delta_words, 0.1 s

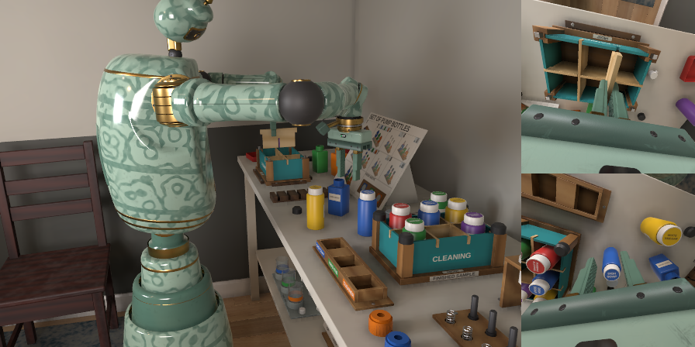R 221 333 1156, 0 100 0, -64 0 76, 40. L 40 346 1858, 0 100 0, -12 1 99, 5. Base. Camera 1325, -1 27 96, 100 4 0

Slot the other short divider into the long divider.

R right 0 L right 1 down 1 away 11 ccw 3 close 5 B500500500
